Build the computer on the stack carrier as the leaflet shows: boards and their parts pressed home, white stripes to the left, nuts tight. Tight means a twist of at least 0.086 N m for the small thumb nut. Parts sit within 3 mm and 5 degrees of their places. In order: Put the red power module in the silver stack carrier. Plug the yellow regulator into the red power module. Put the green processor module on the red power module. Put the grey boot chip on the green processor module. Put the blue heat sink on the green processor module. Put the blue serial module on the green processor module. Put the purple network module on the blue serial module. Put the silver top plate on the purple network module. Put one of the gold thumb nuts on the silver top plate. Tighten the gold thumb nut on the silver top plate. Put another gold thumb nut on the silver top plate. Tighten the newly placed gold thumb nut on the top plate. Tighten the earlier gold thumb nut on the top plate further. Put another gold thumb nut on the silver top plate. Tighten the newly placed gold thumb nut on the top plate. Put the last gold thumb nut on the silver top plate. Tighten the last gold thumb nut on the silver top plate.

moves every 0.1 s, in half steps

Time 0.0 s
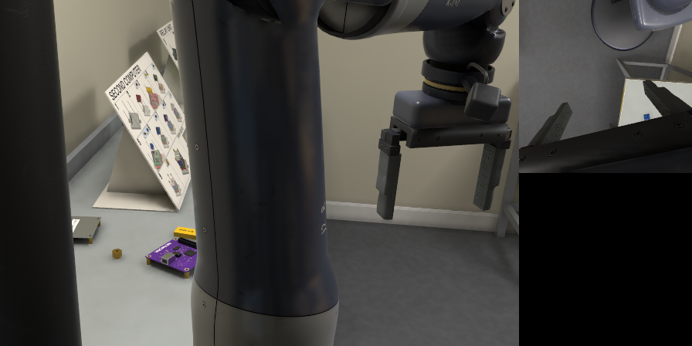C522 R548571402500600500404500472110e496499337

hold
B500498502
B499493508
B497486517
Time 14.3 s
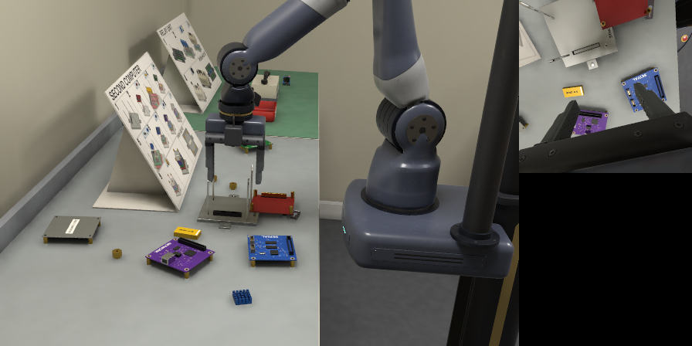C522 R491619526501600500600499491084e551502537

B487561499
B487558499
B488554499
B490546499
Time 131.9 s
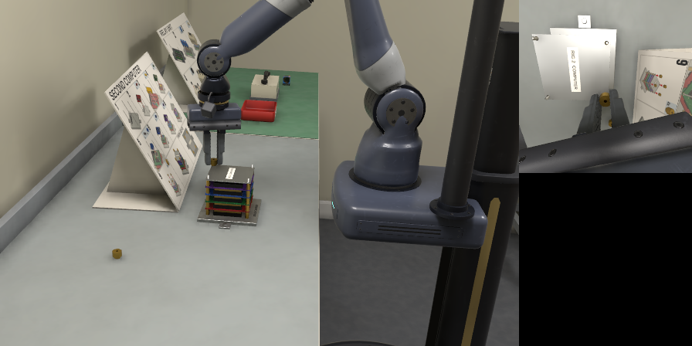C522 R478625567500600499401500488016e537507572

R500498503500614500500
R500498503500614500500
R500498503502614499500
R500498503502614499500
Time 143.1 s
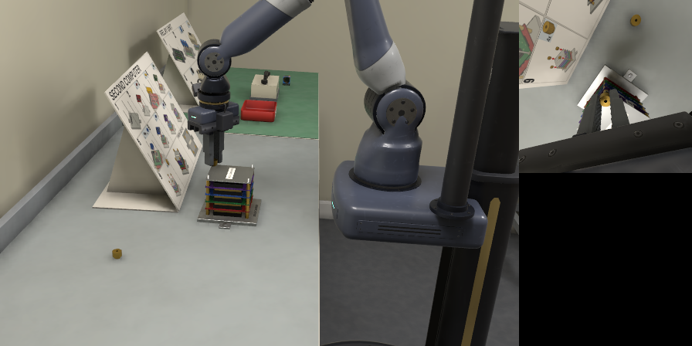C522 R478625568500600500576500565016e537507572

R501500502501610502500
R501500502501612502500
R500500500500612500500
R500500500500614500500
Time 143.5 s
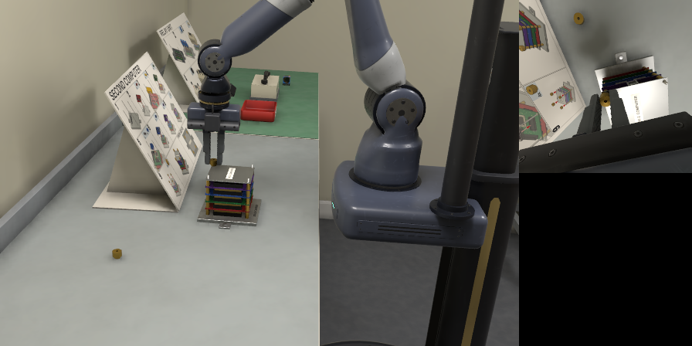C522 R478625568500600500599500486016e537507572

R500500500500612500500
R498500501500614500500
R498500501500614500500
R498500501500612500500
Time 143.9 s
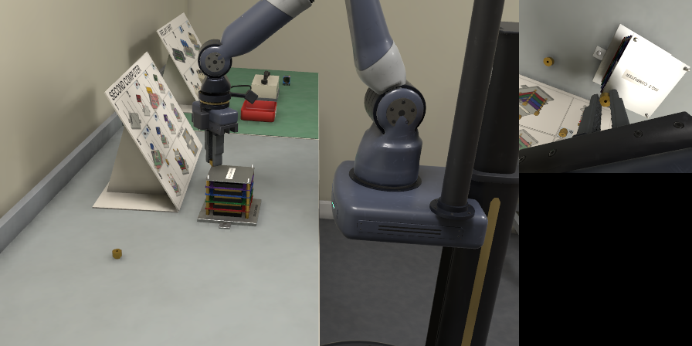C522 R478625567500600500554500416016e537507572

R498498501500614500500
R498498501500616500500
R498498501502614499500
R498498501502614499500
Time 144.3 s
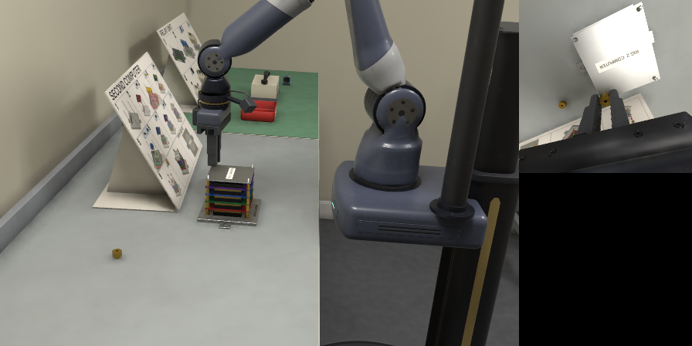C522 R478625567501600500481500402016e537507572

R498498504501612502500
R498498504501612502500
R498498504501614502500
R498498504501612502500
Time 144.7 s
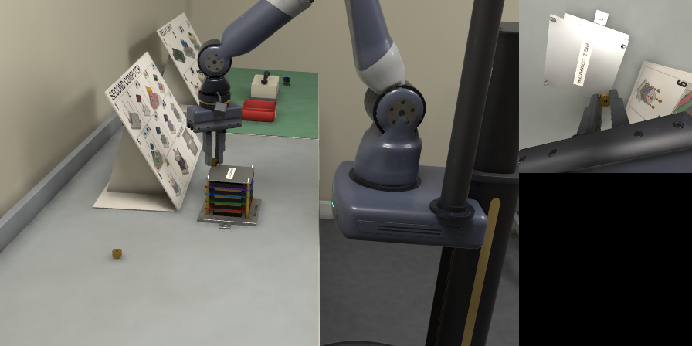C522 R478625567500600499408500461016e537507572

R498498504503612500500
R500498503502614499500
R500498503500612500500
R501498504500614500500
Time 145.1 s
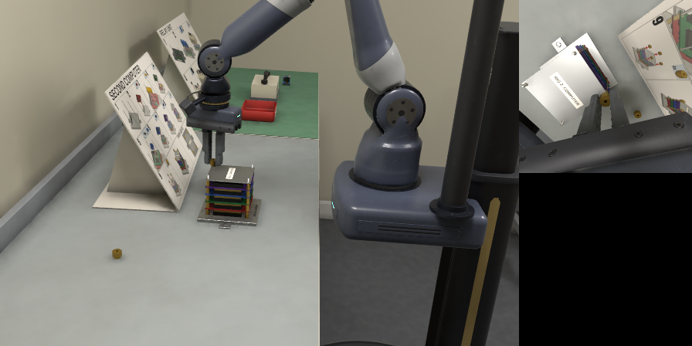C522 R478625567500600499410500544016e537507572

R501498504502614499500
R501498504502606499500
R501498504500566500500
R501498504500524500500
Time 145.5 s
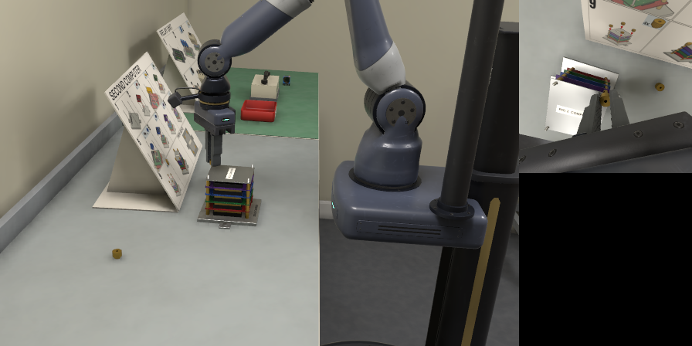C522 R478625567500600499452500588016e537507572

hold
hold
R501498502500500500500
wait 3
R501498502500500500510
hold
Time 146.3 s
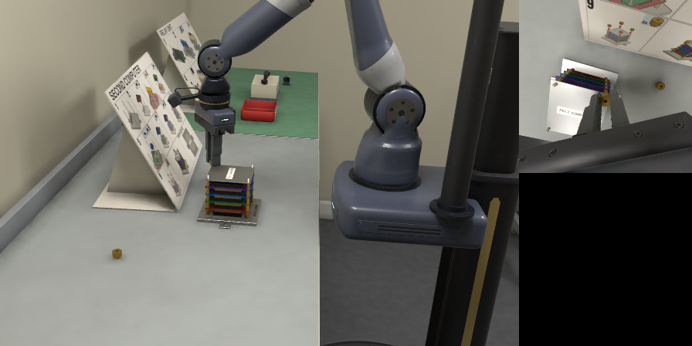C522 R478625567500600499453500588019e537507572

hold
R501500502
R501496502500498500500
R501482502
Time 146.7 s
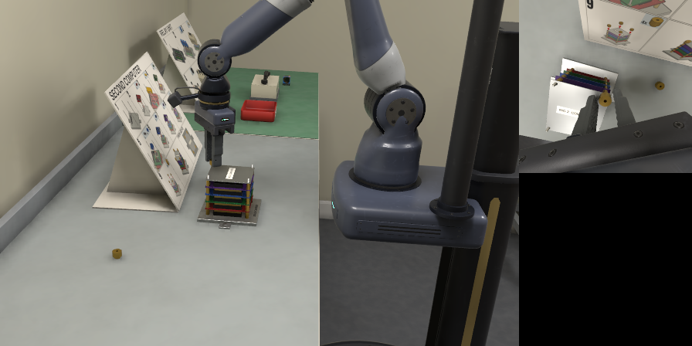C522 R478625567500600500453500588026e537507572

R501464504500492500510
R500448513500472500500
R502454522500446500500
R501488530500422500500
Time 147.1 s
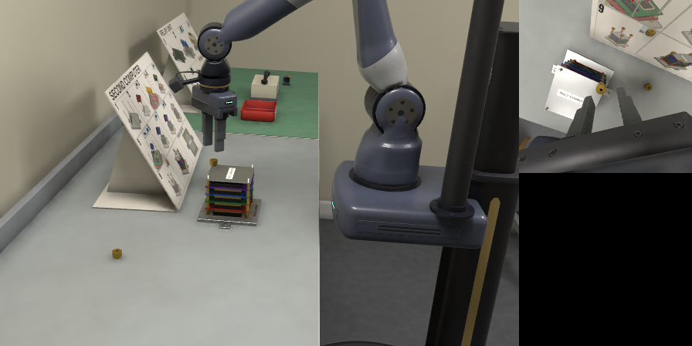C522 R478616570500600500434500575036e543504573

R498518535500406500500
R497528538500400500500
R500530538500398500500
R500530538500400500500
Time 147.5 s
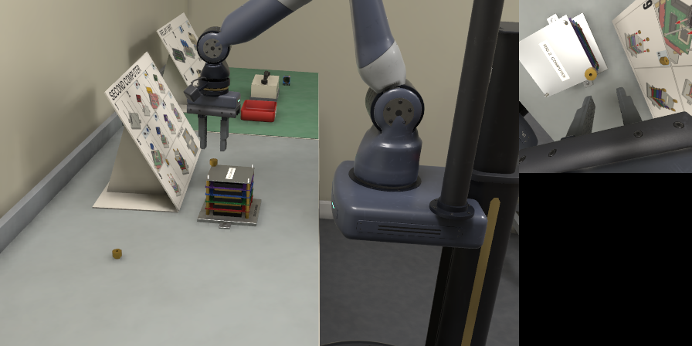C522 R477621578500600500401500512036e539506576

R500530538500400500500
R500528536500400500500
R500530536500398500500
R500530538500398500500
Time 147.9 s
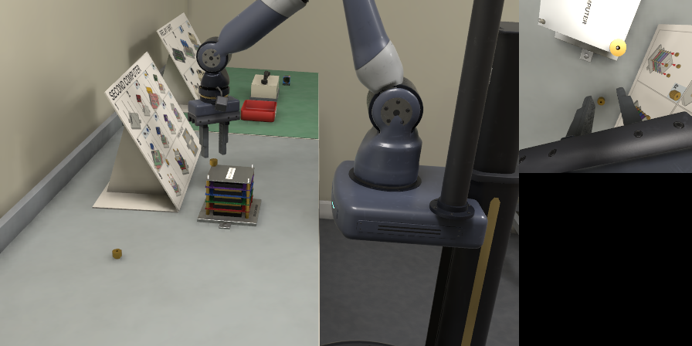C522 R477628586501600500421501439036e534508579

R499528537498400501500
R499528537498398501500
R499528537501400502500
R500526536501408502500
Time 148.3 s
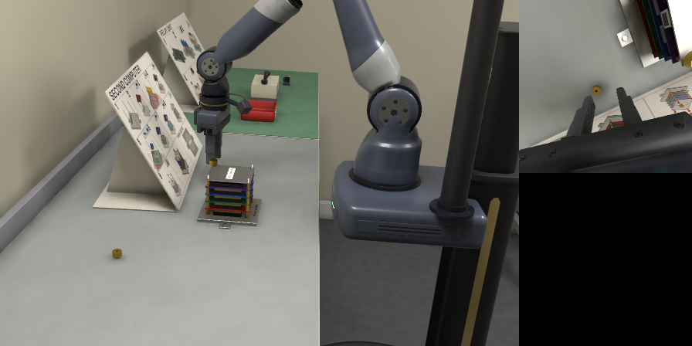C522 R476634594500600500484500401036e529511584

R500522528500424500500
R501516520500446500500
R500508510501470502500
R501502504501486502500
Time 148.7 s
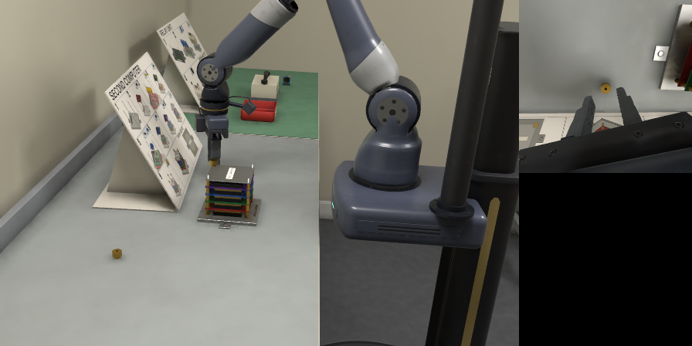C522 R476638599500600500527500404036e527513587

hold
hold
R502508499
R502520499
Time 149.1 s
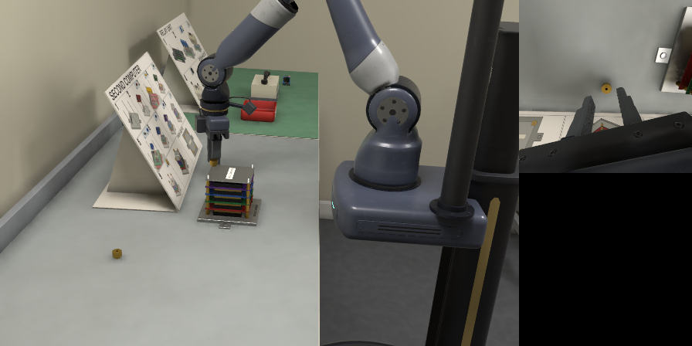C522 R476639599500600500528500404036e526514587

R502534499
R502542499
R502536499
R502524499
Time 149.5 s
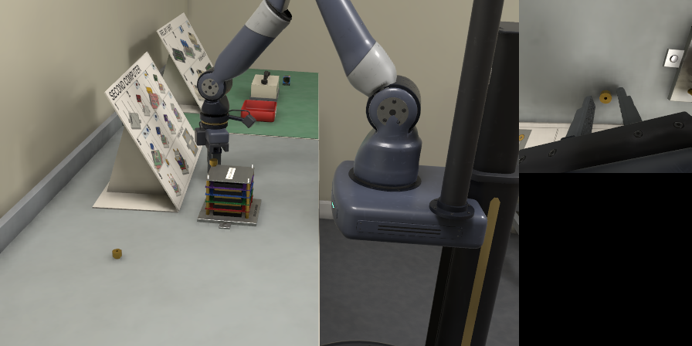C522 R476647598500600500528500404036e521518588

R502510499500500500500
R503502500
hold
R501500502500500500477
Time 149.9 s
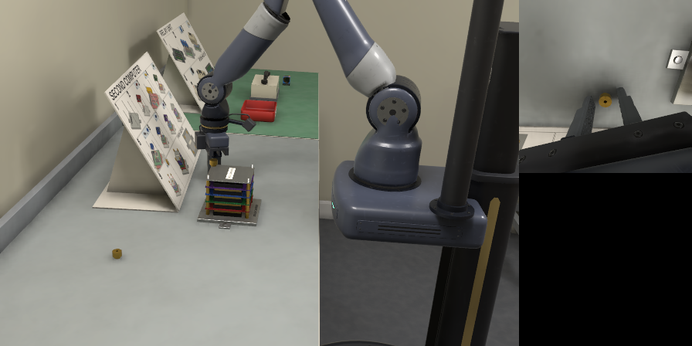C522 R476649598500600500528500404036e520519588

hold
hold
hold
hold
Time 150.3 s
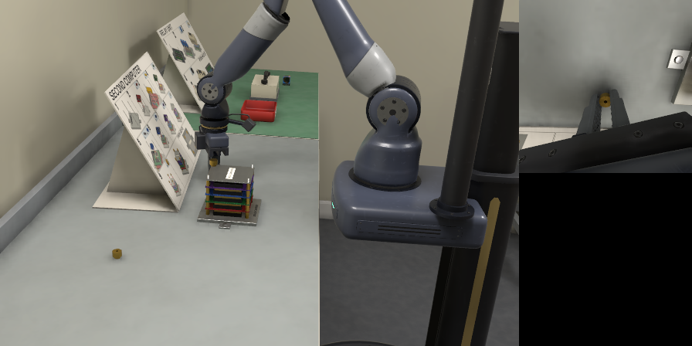C522 R476649598500600500528500404016e519519588

hold
R502498499500500500496
hold
hold
hold
R501500502
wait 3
R502486499
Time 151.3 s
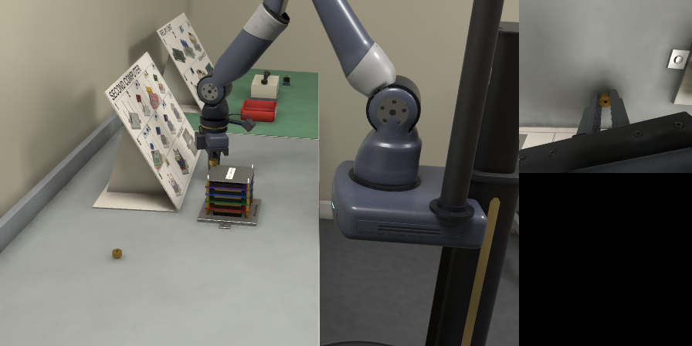C522 R476648598500600500528500404016e519519588

R503470495500494500500
R511454481500468500500
R517440463500440500500
R524434450500418500500
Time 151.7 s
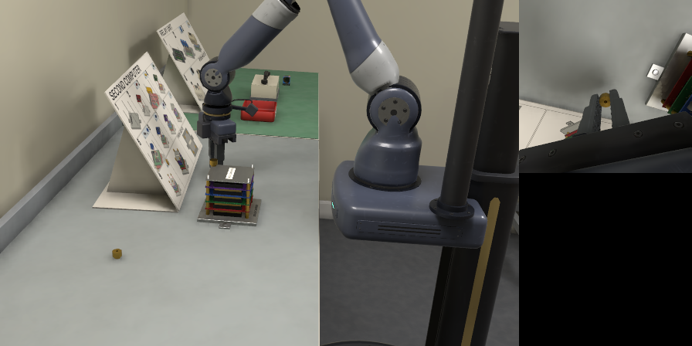C522 R478637592500600501557501418016e527513584

R528432442499406498500
R528434439499404498500
R528434439500400500500
R528438439498400501500
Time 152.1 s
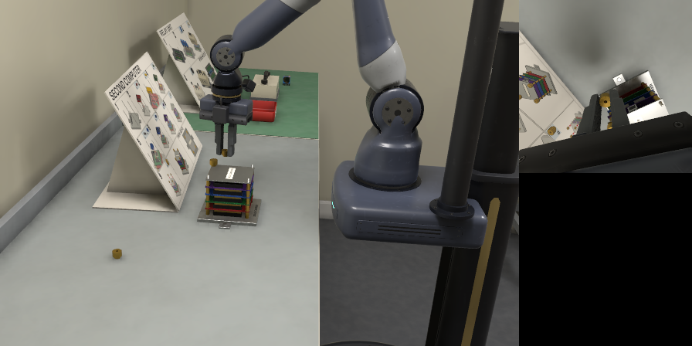C522 R485623579500600501598501479016e541505577

R528448439499402498500
R528464439499400498500
R528480439499400498500
R527494440499402498500
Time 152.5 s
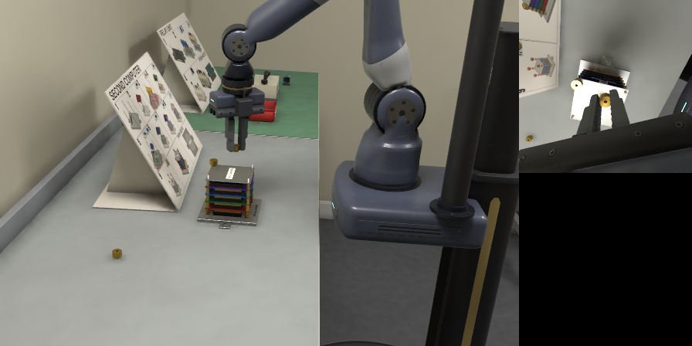C522 R491616565500600501586499552016e552501572

R527500440498402501500
R528504439498400501500
R528504442499404498500
R525506444499408498500
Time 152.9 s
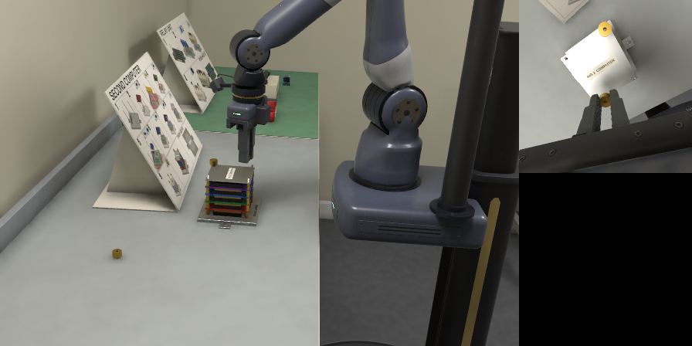C522 R497617552500600501527499596016e555501569

R522510451497420500500
R515516470498450501500
R505522491498480501500
R502516499
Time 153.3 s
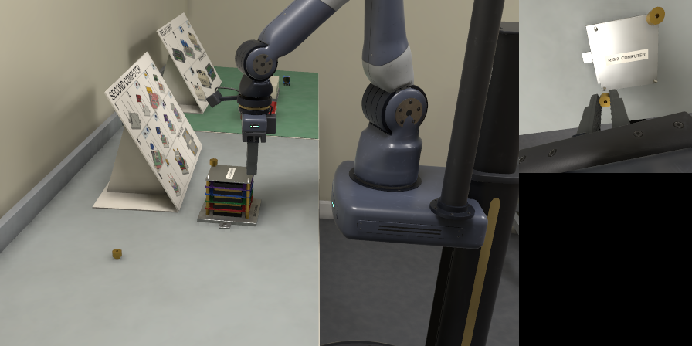C522 R499621546500600500495500600016e554501567

hold
hold
hold
R495502504
R490506503
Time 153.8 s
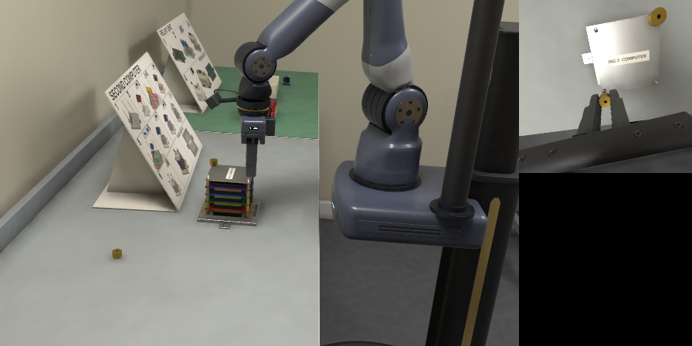C522 R498622547500600500496500600016e553501566

R491508502
R497508503
R500508503
R501508502
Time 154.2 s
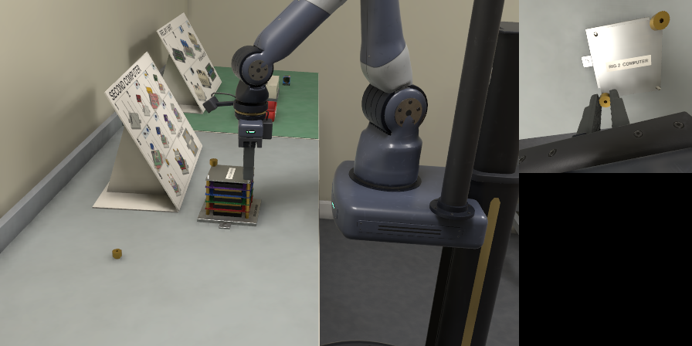C522 R498624547500600500496500600016e550502566

R501506502
R501506502
R501506502
hold
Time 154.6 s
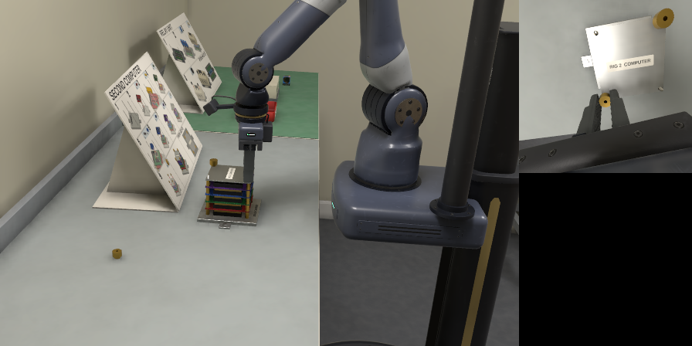C522 R498625546500600500496500600016e549502565

hold
R500498503500548500490
R500498503502598499500
R500498503502616499500
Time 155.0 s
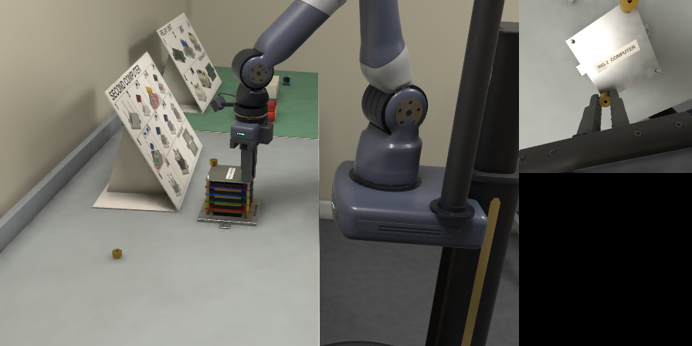C522 R498625546500600500541500591016e549502565

R500498503500616500500
R500498503500618500500
R500498503500616500500
R500498503500616500500
